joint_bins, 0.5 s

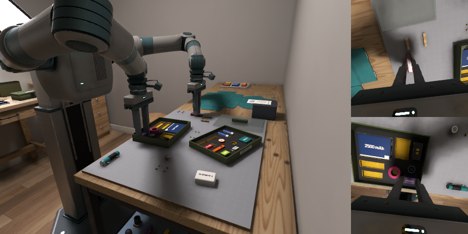R joints 99 14 -112 132 -97 70 -63, 380 -17 854, 0 0 -100, 0 -100 0, 41. L joints 101 59 -116 123 -95 73 -120, 488 320 849, 0 0 -100, -6 -100 0, 19. Torso joints 665. Base. Camera 838 -605 1180, -43 84 -34, 89 45 -4

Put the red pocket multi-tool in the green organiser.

137 131 137 130 142 131 124 82 137 128 134 131 139 139 134 0 128 128 128 128
